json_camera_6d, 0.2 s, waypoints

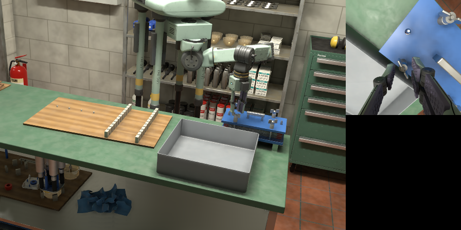R 280 -30 1805, -7 91 42, 91 -11 39, 29. Base. Camera 870, 7 -91 -42
{"arm": {"position": [0.280, -0.030, 1.805], "rotation": [-0.404, -0.406, 0.819, 0.912, -0.115, 0.393], "gripper": 0.029}, "base": [0.000, 0.000, 0.000]}

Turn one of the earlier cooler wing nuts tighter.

{"arm": {"position": [0.301, -0.037, 1.808], "rotation": [-0.750, -0.322, 0.577, 0.657, -0.271, 0.703], "gripper": 0.029}, "base": [0.000, 0.000, 0.000]}
